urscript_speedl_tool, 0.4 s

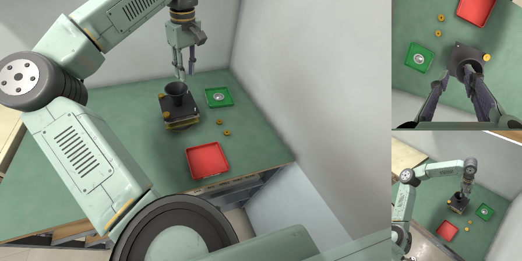R -33 293 477, 0 100 0, -78 0 -62, 33. Base. Head -15 52. Camera 520, 0 79 62, 100 0 0

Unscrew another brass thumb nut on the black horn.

speedl(in_tool([-0.148, 0.134, -0.060, 0.00, 0.00, 1.22]), a=5)
rq_move(185)
set_base([0.000, 0.000, 0.000])
set_head([0.00, 0.00])
